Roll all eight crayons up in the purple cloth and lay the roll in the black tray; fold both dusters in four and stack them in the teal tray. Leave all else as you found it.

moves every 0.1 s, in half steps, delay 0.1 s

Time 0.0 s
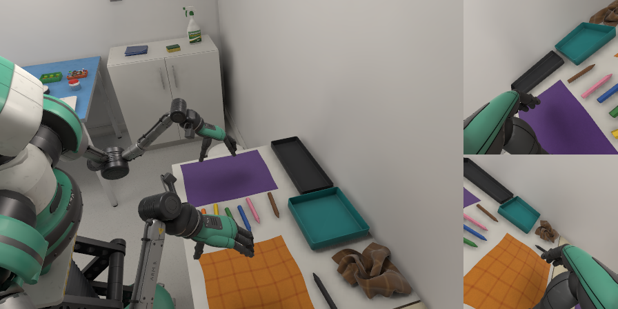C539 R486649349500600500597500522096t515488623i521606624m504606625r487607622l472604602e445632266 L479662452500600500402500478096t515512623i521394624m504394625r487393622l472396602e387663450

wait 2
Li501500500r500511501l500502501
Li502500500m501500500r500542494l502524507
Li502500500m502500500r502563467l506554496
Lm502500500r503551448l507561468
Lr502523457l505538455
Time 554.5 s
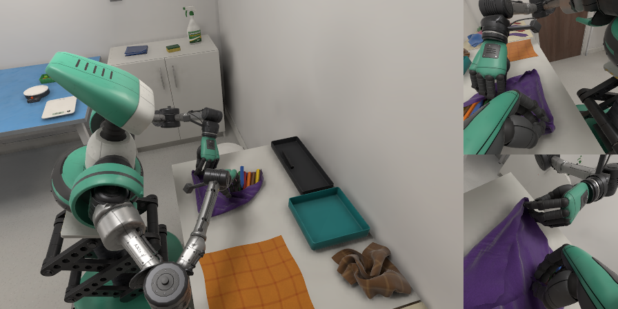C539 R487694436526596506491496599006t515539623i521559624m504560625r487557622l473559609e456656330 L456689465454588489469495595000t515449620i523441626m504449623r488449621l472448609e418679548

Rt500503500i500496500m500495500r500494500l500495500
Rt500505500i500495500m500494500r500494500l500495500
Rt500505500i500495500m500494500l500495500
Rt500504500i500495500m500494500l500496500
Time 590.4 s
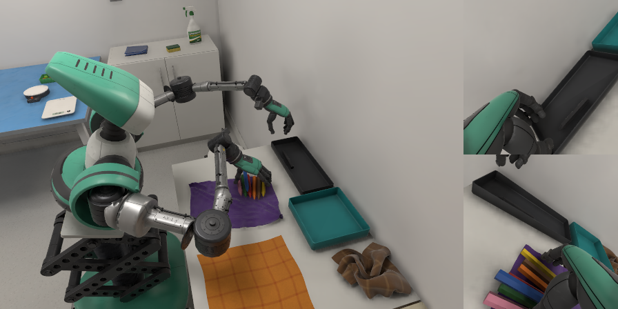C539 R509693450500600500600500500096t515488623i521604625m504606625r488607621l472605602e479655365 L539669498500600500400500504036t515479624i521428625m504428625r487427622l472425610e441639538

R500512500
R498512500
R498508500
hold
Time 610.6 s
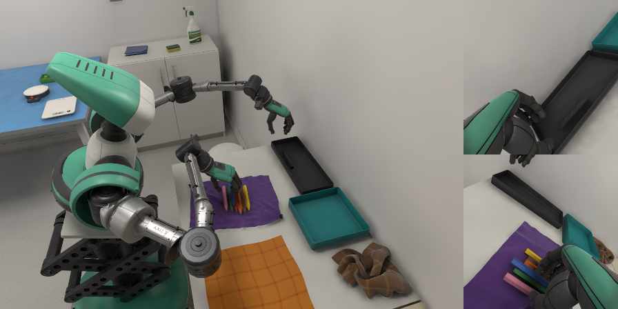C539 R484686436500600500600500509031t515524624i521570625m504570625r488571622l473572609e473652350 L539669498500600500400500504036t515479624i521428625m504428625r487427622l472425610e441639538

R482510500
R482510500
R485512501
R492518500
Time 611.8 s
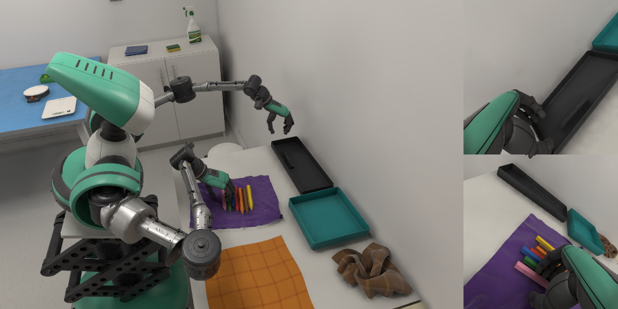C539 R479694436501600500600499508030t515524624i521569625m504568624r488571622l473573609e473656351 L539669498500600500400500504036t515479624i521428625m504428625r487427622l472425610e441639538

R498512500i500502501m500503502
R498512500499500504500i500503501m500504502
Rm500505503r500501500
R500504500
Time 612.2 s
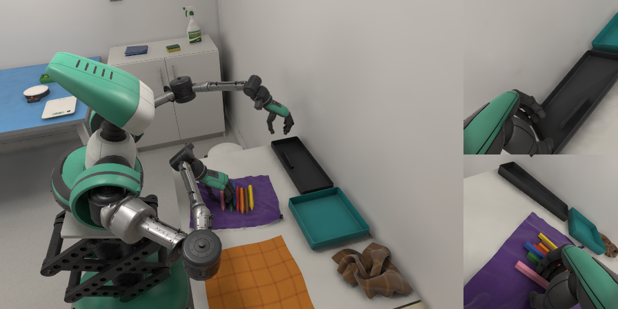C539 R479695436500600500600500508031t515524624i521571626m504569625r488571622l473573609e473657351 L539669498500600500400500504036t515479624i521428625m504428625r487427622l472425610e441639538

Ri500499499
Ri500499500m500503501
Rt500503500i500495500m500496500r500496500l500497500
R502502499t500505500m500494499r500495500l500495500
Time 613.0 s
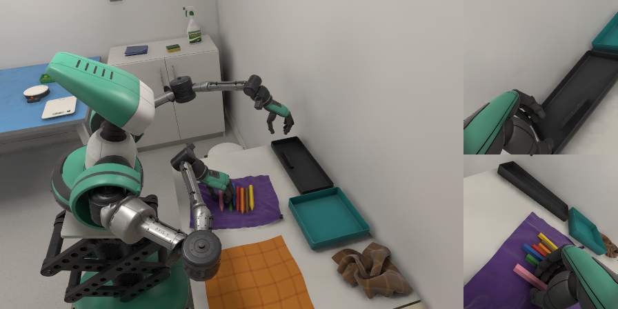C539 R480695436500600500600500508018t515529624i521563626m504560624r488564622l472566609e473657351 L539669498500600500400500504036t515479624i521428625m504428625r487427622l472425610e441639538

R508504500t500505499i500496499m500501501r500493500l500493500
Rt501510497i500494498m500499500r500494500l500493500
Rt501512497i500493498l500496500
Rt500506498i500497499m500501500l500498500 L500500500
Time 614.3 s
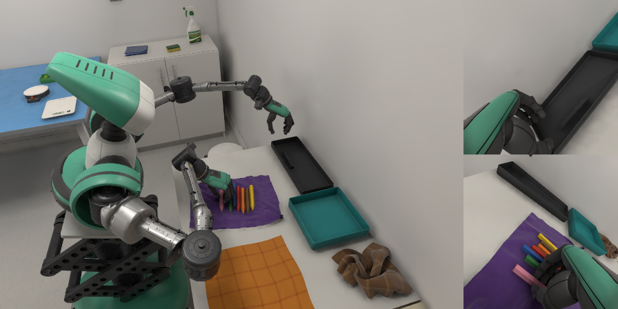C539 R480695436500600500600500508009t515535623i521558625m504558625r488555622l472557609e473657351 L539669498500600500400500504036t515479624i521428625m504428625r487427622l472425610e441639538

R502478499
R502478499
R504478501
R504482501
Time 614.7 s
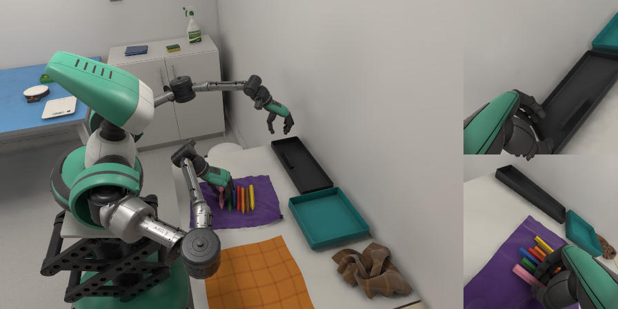C539 R481690436500600500600500508008t515535623i521558625m504558625r488555622l472556609e473654350 L539669498500600500400500504036t515479624i521428625m504428625r487427622l472425610e441639538

R500488500
hold
hold
hold
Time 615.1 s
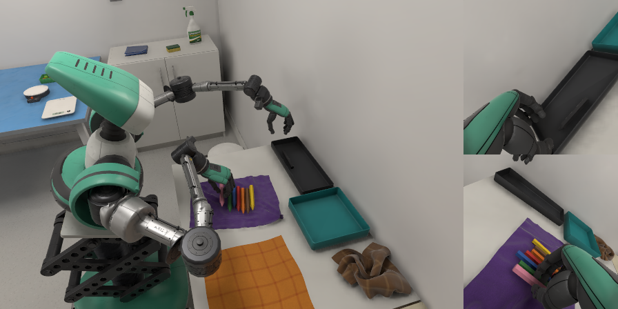C539 R481688436500600500600500508008t515535623i521558625m504558625r488555622l472556609e473653351 L539669498500600500400500504036t515479624i521428625m504428625r487427622l472425610e441639538

R517498498500502500500
R536498496500504500500
R543498494500506500500
R543498494i500497500
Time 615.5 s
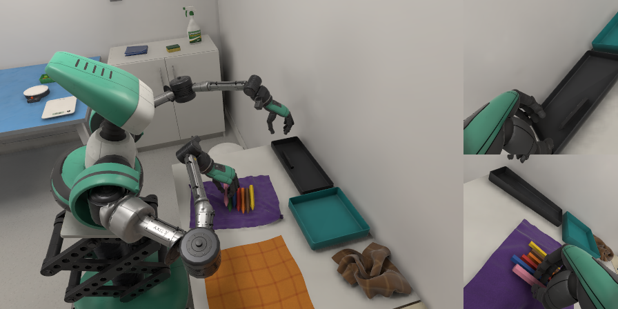C539 R486688435500600500600500506008t515535623i521558625m504558625r488555622l472556609e473653350 L539669498500600500400500504036t515479624i521428625m504428625r487427622l472425610e441639538

R540496495500504500500
R540498495500504500500t500503500m500499500
R538500497500506500500t500503499i499498499r500499500
R534502496t499499502i500497501m500496501r500496500l500497500e500494498
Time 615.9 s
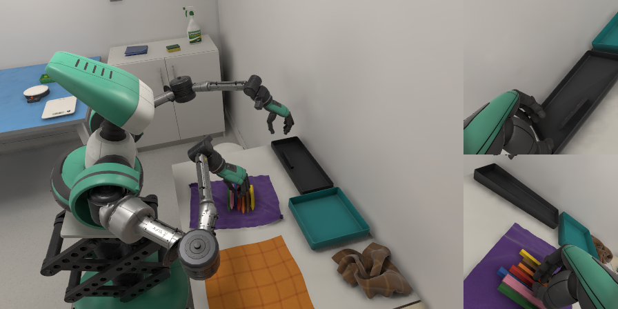C539 R494687434500600500600500504003t516538622i521556625m504558625r488555622l472556609e472653349 L539669498500600500400500504036t515479624i521428625m504428625r487427622l472425610e441639538

R525504498500502498500t499499502
R517506498i500497501m500495500
R511510498t500503501i500497500m500495500
R506510499t500505500
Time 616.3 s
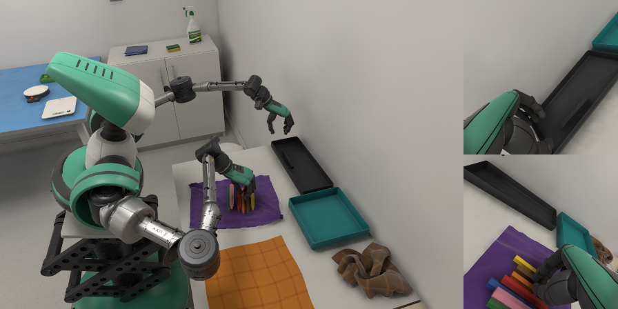C539 R500688434500600500600500501000t515538624i521553626m504554626r488551622l472553609e472652348 L539669498500600500400500504036t515479624i521428625m504428625r487427622l472425610e441639538

Rt501504499i500496499m500499500
Rt501508497i499494498m500497499
Rt501508497i499495498
Rt501504499i500497499m500499499
Rt501504499
hold
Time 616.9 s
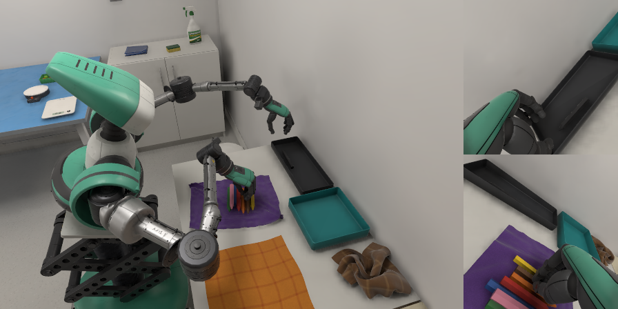C539 R501690434500600500600500501000t515542624i521551626m504550625r488551622l472553609e472653348 L539669498500600500400500504036t515479624i521428625m504428625r487427622l472425610e441639538

Rt501502499i499498499m500501500r500502500l500501500
Rt500495500i500508501m500507501r500508500l499507501
Rt500488500i500512500m500509499r500511500l499512501
R500500500t500486501i500515500m500514500r500514500l500514500
Rt500489500i500510499m500511500
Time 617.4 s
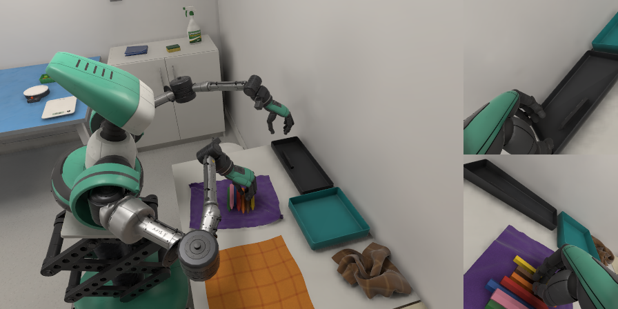C539 R501690434500600500600500501004t515537624i521557626m504556625r488557622l472559610e472653348 L539669498500600500400500504036t515479624i521428625m504428625r487427622l472425610e441639538

Rr500506500l501506499
hold
Rm500501500
hold
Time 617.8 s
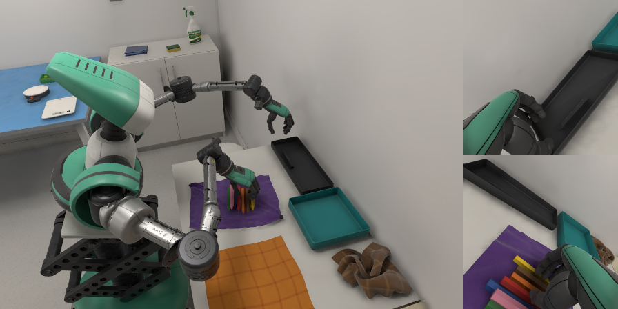C539 R501690434500600500600500501025t515526624i521567625m504567625r488568622l472570609e472653348 L539669498500600500400500504036t515479624i521428625m504428625r487427622l472425610e441639538

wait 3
R500494500t500498500i500502500m500502500r500502500l500502500
R502488500
R502484500
R501484502
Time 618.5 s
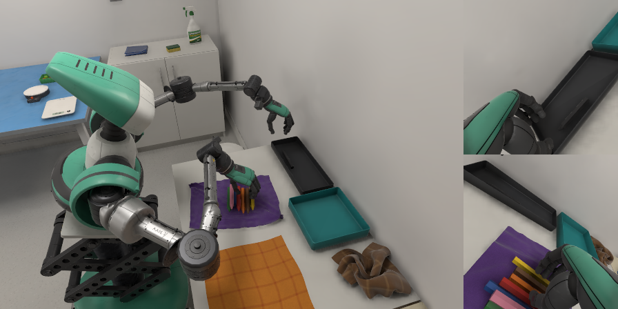C539 R501688434500600500600500501029t515525624i521569625m504569625r488569622l473572609e472653348 L539669498500600500400500504036t515479624i521428625m504428625r487427622l472425610e441639538

R493486503
R474492504
R460496505
R454496503
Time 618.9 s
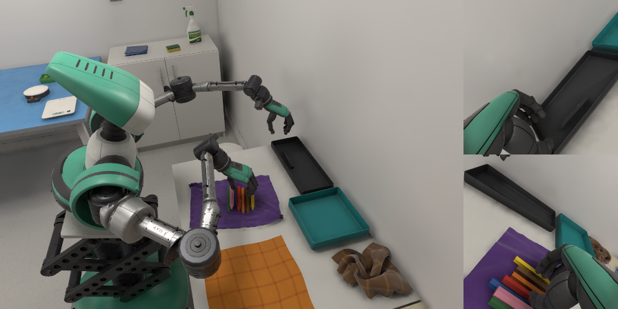C539 R498686434500600500600500501030t515524624i521569625m504569625r488570622l473572609e472652349 L539669498500600500400500504036t515479624i521428625m504428625r487427622l472425610e441639538

R454496503
R456498504
R467498502
hold
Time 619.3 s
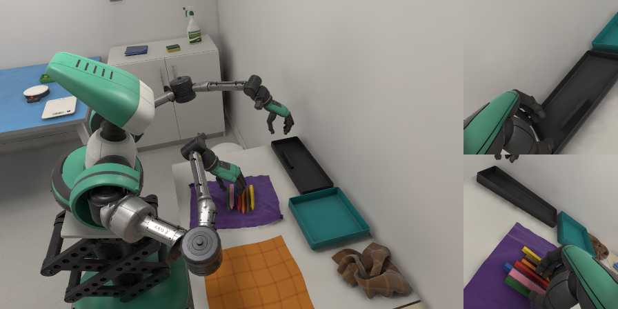C539 R488685435501600500600499501030t515524624i521569625m504569625r488570622l473572609e473653351 L539669498500600500400500504036t515479624i521428625m504428625r487427622l472425610e441639538

hold
R500500500
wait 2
R504500501t500497500i500503500m500503500r500503500l500503500
R508500500t500491500i500509500m500509500r500509500l500508500
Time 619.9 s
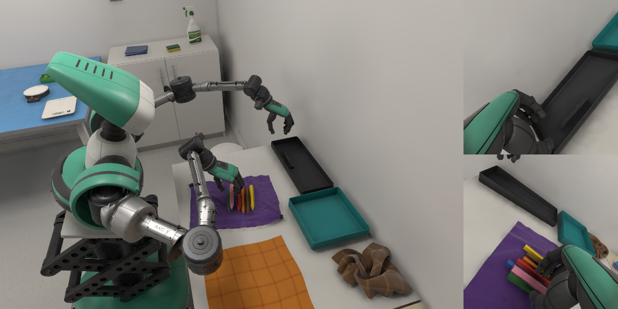C539 R487685435500600500600500501030t515524624i521569625m504569625r488570622l473572609e474653352 L539669498500600500400500504036t515479624i521428625m504428625r487427622l472425610e441639538

R509500498t500486500i500514500m500514500r500513500l501511500
R509500498t500483500i500516500m500517500r500514500l500515500
R510500500t500482500i500517500m500517500r500517500l500515498e499492496
R510500500t500482500i500515500m500517500r500518499l499514496
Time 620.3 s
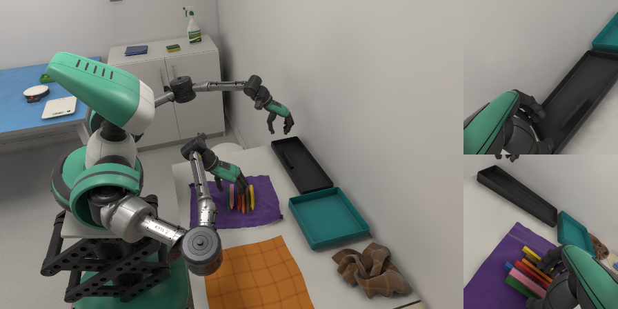C539 R489686435500600500600500501057t515511624i521583626m504583625r488582622l473585609e473653351 L539669498500600500400500504036t515479624i521428625m504428625r487427622l472425610e441639538

R509500498t501483499i500514500m500517500r500519499l500510495
R509500498t501488499m500512500
R511500498t500494499i500507499l500507496
R511500498
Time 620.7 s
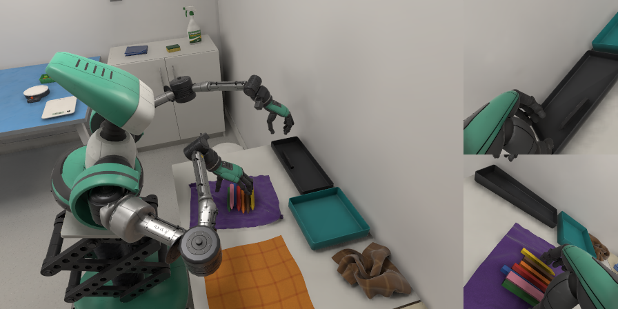C539 R492686435500600500600500501096t515490624i521602625m504604625r487605622l473598606e473652350 L539669498500600500400500504036t515479624i521428625m504428625r487427622l472425610e441639538

R511500498l499506497
R510500500
R508500500
R509500498
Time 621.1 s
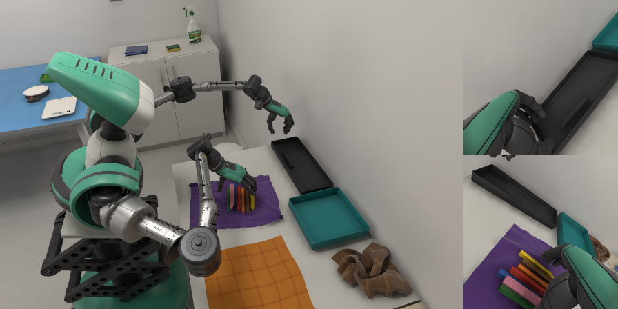C539 R494686435500600500600500501096t515488623i521606624m504606625r487606621l473603603e473652350 L539669498500600500400500504036t515479624i521428625m504428625r487427622l472425610e441639538

R511504498
R511510498
R511514498
R508514500
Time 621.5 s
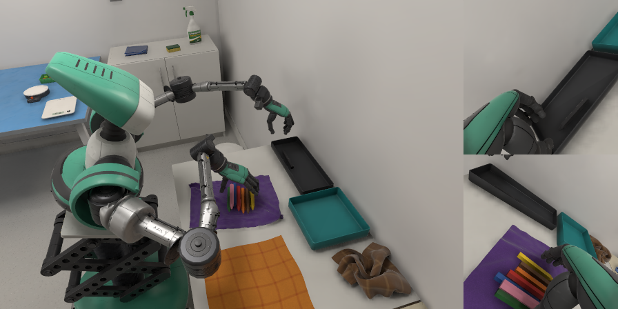C539 R496687435500600500600500501096t515488623i521606624m504606625r487606621l472604602e472652350 L539669498500600500400500504036t515479624i521428625m504428625r487427622l472425610e441639538

R504516501
R500518500
R500518500
R500518500
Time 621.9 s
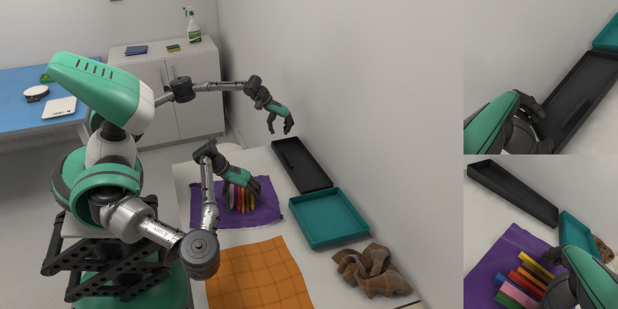C539 R498691434500600500600500501096t515488623i521606624m504606625r487606621l472604602e472654349 L539669498500600500400500504036t515479624i521428625m504428625r487427622l472425610e441639538

R500520500
R498518500
R498510500
hold
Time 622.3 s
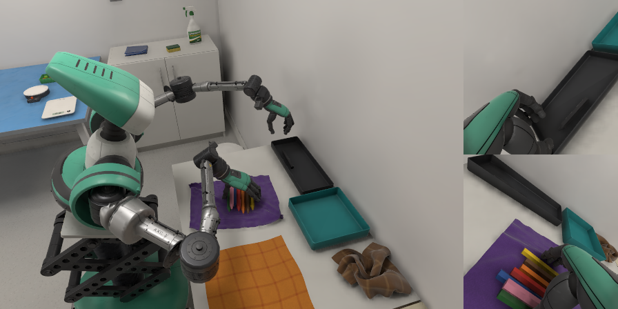C539 R498695434500600500600500501096t515488623i521606624m504606625r487606621l472604602e472656349 L539669498500600500400500504036t515479624i521428625m504428625r487427622l472425610e441639538

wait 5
Rt500505501i500497501m500499500r500498500l500499500
Rt500506502i500495502m500495500r500494500l500497502
Rr500495500
Rt500503501m500501500r500496500l500497502
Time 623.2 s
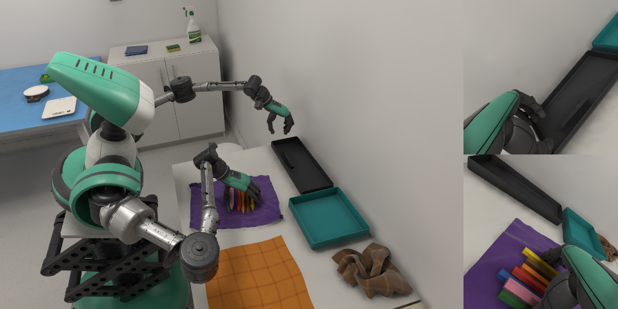C539 R498696434500600500600500501096t515492624i521603625m504603625r487602621l472603603e471656349 L539669498500600500400500504036t515479624i521428625m504428625r487427622l472425610e441639538

Rt500508501i499496501m500501500r500496500l500496502
Rt500514502i499493501m500499500r500497500
Rt500521502i499489502m500495501
Rt500513501i500493501m500497500r500499500
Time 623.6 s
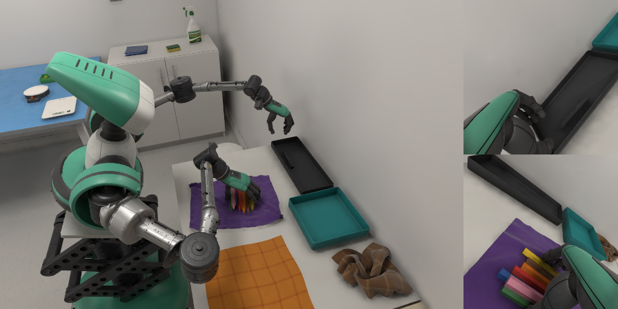C539 R498696434500600500600500501086t515499626i521599626m504602625r488598621l472598606e471656349 L539669498500600500400500504036t515479624i521428625m504428625r487427622l472425610e441639538

Rt500508501i500494501r500497501l500499501
Rt500503500i500496501m500501500r500498501
R500498500t500502500i500496500
Rt500510500i500493501m500499500
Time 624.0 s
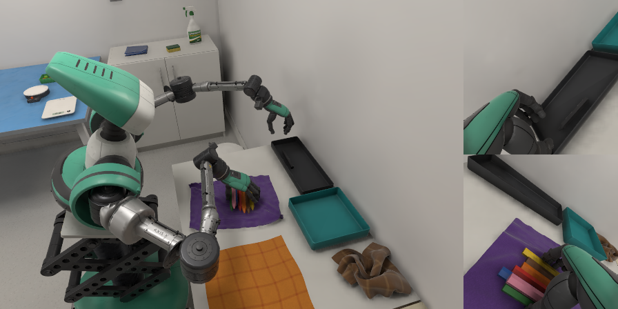C539 R498696434500600500600500501084t515501626i521599626m504601626r488598622l472596606e471656349 L539669498500600500400500504036t515479624i521428625m504428625r487427622l472425610e441639538

Rt501517500i500490501m500496500r500498500
Rt501518500i500489501m500495500l500501500
Rt501517500i500488501m500496500l500499500
Rt500518500i500487501m500495500
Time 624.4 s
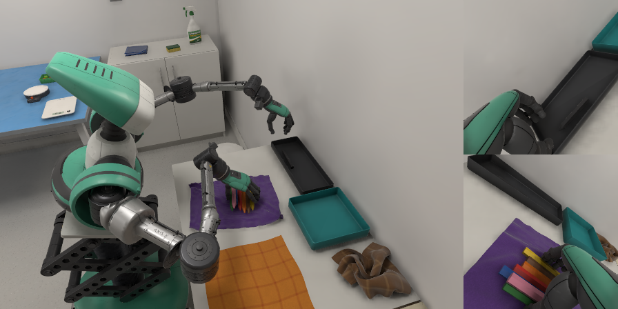C539 R498696434500600500600500501081t515503625i521598626m504599626r488598622l473596607e471656349 L539669498500600500400500504036t515479624i521428625m504428625r487427622l472425610e441639538

hold
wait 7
R498496500t501522499i500485501m500494500r500497500
R498494500t501524499i499484501
R498492500r500496500l500499501
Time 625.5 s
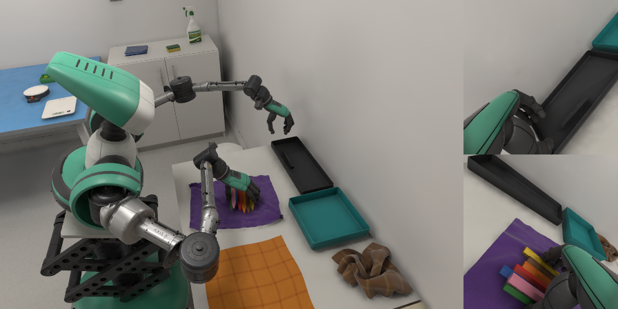C539 R497695434500600500600500501080t516503625i521597625m504598625r488598622l473595607e471656349 L539669498500600500400500504036t515479624i521428625m504428625r487427622l472425610e441639538

R496490499t501525499
R494490499
R492492498r500496501
R490494500502498500500
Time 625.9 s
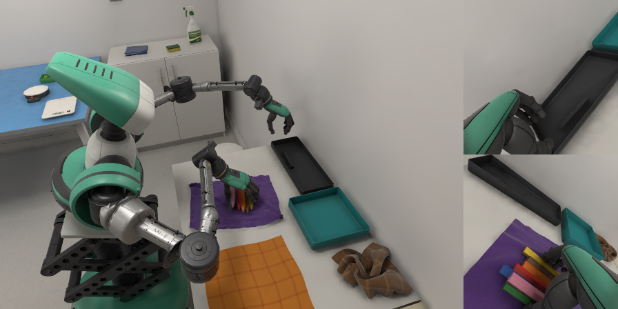C539 R497694434500600500600500501080t516503625i521598625m504598625r487597621l473594608e472656349 L539669498500600500400500504036t515479624i521428625m504428625r487427622l472425610e441639538

R486494499502496500500
R482496498500494500500r500497500
R482498498500494500500t500525499
R484500498500494500500
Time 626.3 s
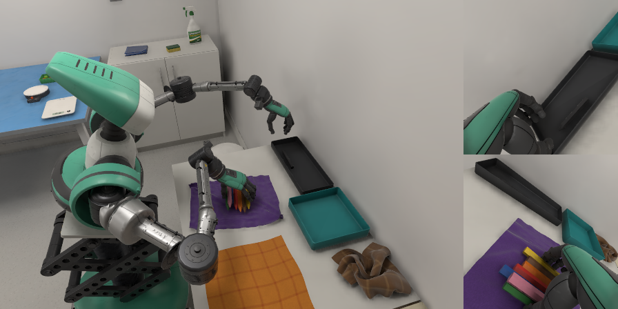C539 R494693434500600500600500504080t516503625i520598625m504598625r487597622l473594608e471655348 L539669498500600500400500504036t515479624i521428625m504428625r487427622l472425610e441639538

R486500499r501496500
R488502499500498502500
R490506500e500494498
R492508500
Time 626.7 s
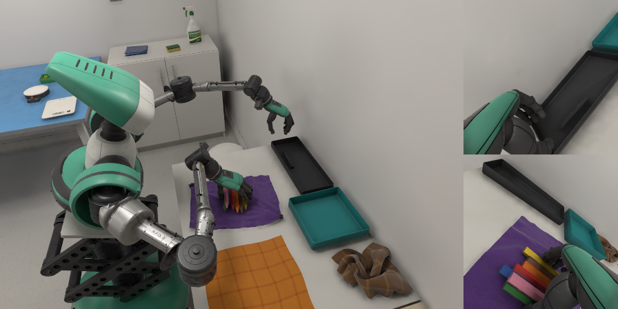C539 R491694434500600500600500507080t516503625i520597625m504598625r488597621l473594608e470656347 L539669498500600500400500504036t515479624i521428625m504428625r487427622l472425610e441639538

R494508499r500495501
hold
Rt500525498i500483501m500493500
Rr500496500
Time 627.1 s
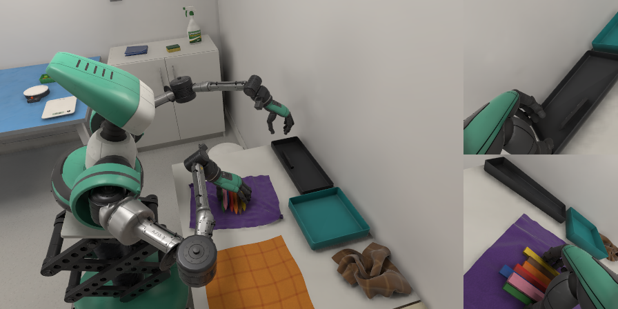C539 R490695434499600500600500507080t516503625i520597625m504598625r487597622l473594608e470655346 L539669498500600500400500504036t515479624i521428625m504428625r487427622l472425610e441639538

hold
Rt500527498i500482501m500493500l500499500
Rm500492500r500496501l500498501
hold
hold
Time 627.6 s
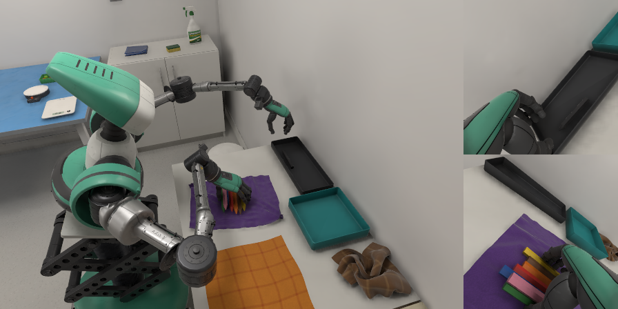C539 R490695434499600500600501507079t516503625i521597625m504597625r487597621l473592608e470655346 L539669498500600500400500504036t515479624i521428625m504428625r487427622l472425610e441639538

Ri500482501r500497500
hold
hold
Rr500496500
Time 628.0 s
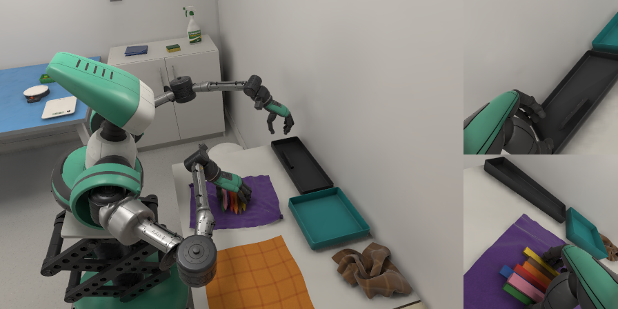C539 R490695434499600500600501507079t516503625i521597625m504597625r487597621l473592608e470655346 L539669498500600500400500504036t515479624i521428625m504428625r487427622l472425610e441639538

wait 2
Rt500520499i500486501m500494500
Rt500513500i500489501m500496500r500497501
Rt500510500i500491501m500497500
Rt500509500i500492501r500498500
Rt500507501i500493501m500498501r500499500
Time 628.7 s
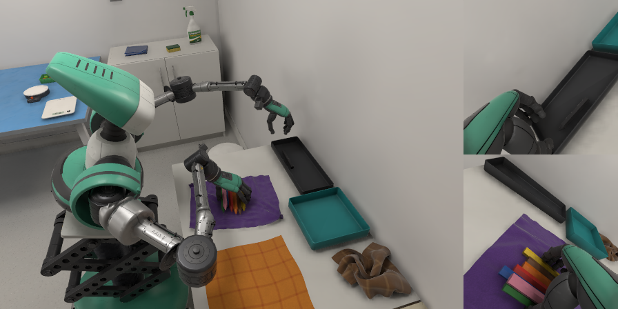C539 R490695434499600500600501507081t516501624i521596625m504597625r487596622l473592608e470655346 L539669498500600500400500504036t515479624i521428625m504428625r487427622l472425610e441639538

Rt499507501i500494501m500498501
Rt500506501m500499500
hold
Rt500506500i500495500
hold
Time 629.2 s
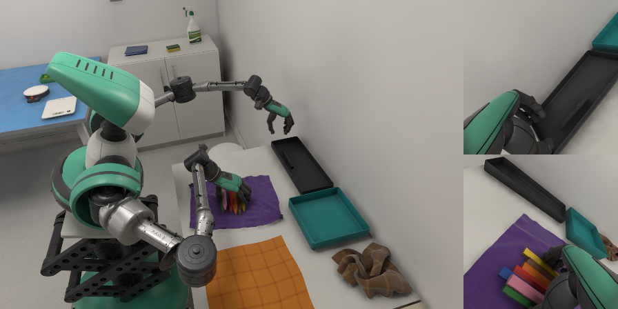C539 R490695434499600500600501507082t515499624i521596625m504597625r487596622l473592608e470655346 L539669498500600500400500504036t515479624i521428625m504428625r487427622l472425610e441639538

hold
hold
Rt500506501
R498498500
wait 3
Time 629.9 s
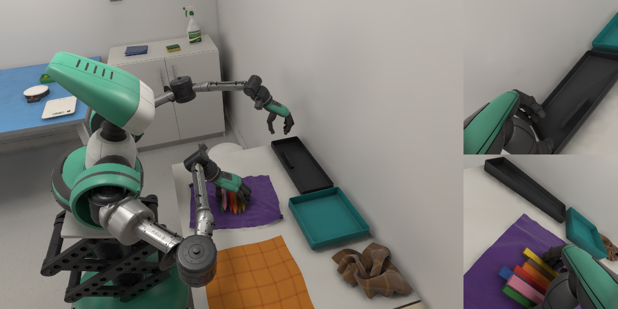C539 R490695434499600500600500507082t515499624i521596625m504597625r487596622l473592608e470655346 L539669498500600500400500504036t515479624i521428625m504428625r487427622l472425610e441639538

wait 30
Rt500515500i500491501m500497500r500499500
Rt501528499i500484501m500493500r500497500
Rt502541496i500477501m500489500r500495500
Rt502542494i500476500l500499500
Rm500489499r500494501
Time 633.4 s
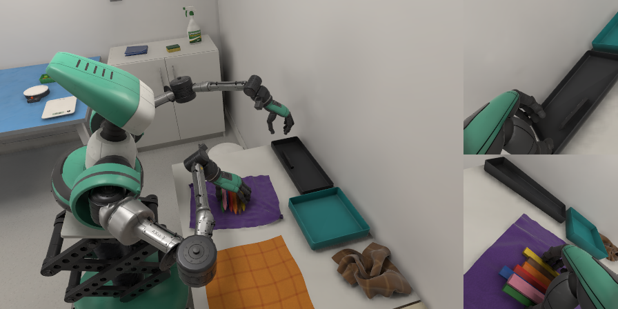C539 R490695434499600500600501507079t516502624i521596625m504596625r487596621l473592608e470655346 L539669498500600500400500504036t515479624i521428625m504428625r487427622l472425610e441639538

R500500500i499475500
Rt502541494m501488500
Rr501495500l500499501
Ri500474500
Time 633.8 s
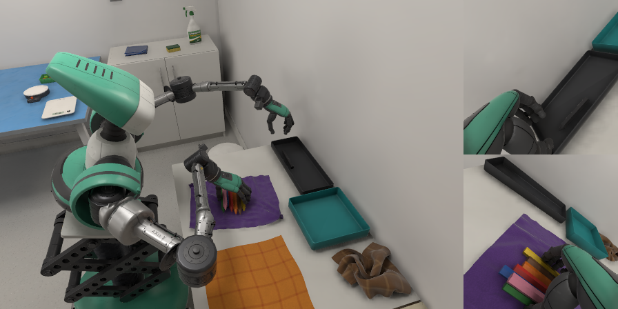C539 R490696434500600500600500507078t516503624i521596625m504596625r487596622l473590608e470655346 L539669498500600500400500504036t515479624i521428625m504428625r487427622l472425610e441639538

Rt502541493
hold
Rr500494501
Rt502542493m500487499
Ri499473499m500486499
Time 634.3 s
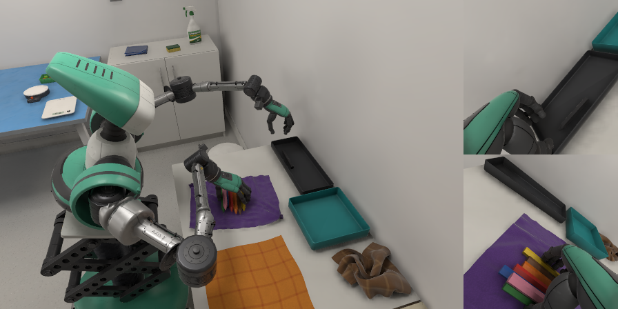C539 R490696434500600500600500507078t516503624i521596625m504596625r488596622l473589609e470655346 L539669498500600500400500504036t515479624i521428625m504428625r487427622l472425610e441639538

hold
Rr500495500l500499500
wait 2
Rr500495500
Rr500494501
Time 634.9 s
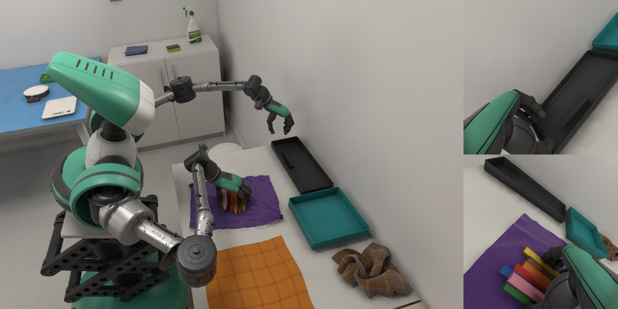C539 R490696434500600500600500507078t517503624i521596625m504596625r487596621l473588609e470655346 L539669498500600500400500504036t515479624i521428625m504428625r487427622l472425610e441639538

hold
Rt501541494i500474500
Rt500528499i500483502m500493500r501499501l499505499
Rt499503502i500498502m500502500r501504500l499511496
Rt499488500i500504501m500508500r500509500l500513495
Rt499487498i500504500m500508500r500509499l500510495
Rt499487497i500506499r500505499
